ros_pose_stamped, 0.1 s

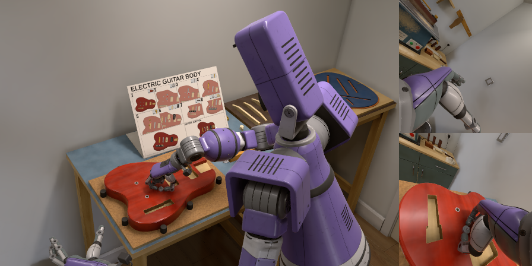R 496 -48 52, 0 -1 -100, 93 36 0, 12, tips 17 28 107, 18 65 108, 7 44 65, -10 42 58. L 430 432 309, 72 -70 1, -69 -71 12, 96, tips 15 12 123, 21 -106 124, 4 -106 125, -13 -107 122. Base. Camera -164 978 1181, 37 -73 -58, -88 -48 5
right_pose: {position: {x: 0.4962, y: -0.0481, z: 0.0525}, orientation: {x: 0.564, y: 0.826, z: -0.005, w: 0.004}}
right_gripper: {position: 0.0116}
right_thumb: {thumb_x: 0.0172, thumb_y: 0.0282, thumb_z: 0.1068}
right_index: {index_x: 0.0179, index_y: 0.0651, index_z: 0.1080}
right_middle: {middle_x: 0.0067, middle_y: 0.0445, middle_z: 0.0648}
right_ring: {ring_x: -0.0098, ring_y: 0.0423, ring_z: 0.0581}
left_pose: {position: {x: 0.4304, y: 0.4317, z: 0.3091}, orientation: {x: 0.669, y: -0.224, z: 0.640, w: 0.306}}
left_gripper: {position: 0.0960}
left_thumb: {thumb_x: 0.0150, thumb_y: 0.0120, thumb_z: 0.1231}
left_index: {index_x: 0.0211, index_y: -0.1056, index_z: 0.1242}
left_middle: {middle_x: 0.0040, middle_y: -0.1062, middle_z: 0.1253}
left_ring: {ring_x: -0.0125, ring_y: -0.1069, ring_z: 0.1215}
base: {forward: 0.0000, left: 0.0000, turn_left: 0.000}

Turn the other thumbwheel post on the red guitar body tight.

right_pose: {position: {x: 0.4972, y: -0.0475, z: 0.0525}, orientation: {x: 0.376, y: 0.927, z: -0.002, w: 0.001}}
right_gripper: {position: 0.0111}
right_thumb: {thumb_x: 0.0172, thumb_y: 0.0282, thumb_z: 0.1067}
right_index: {index_x: 0.0178, index_y: 0.0650, index_z: 0.1083}
right_middle: {middle_x: 0.0067, middle_y: 0.0440, middle_z: 0.0681}
right_ring: {ring_x: -0.0099, ring_y: 0.0415, ring_z: 0.0603}
left_pose: {position: {x: 0.4305, y: 0.4318, z: 0.3090}, orientation: {x: 0.669, y: -0.224, z: 0.640, w: 0.306}}
base: {forward: -0.0002, left: -0.0001, turn_left: 0.000}
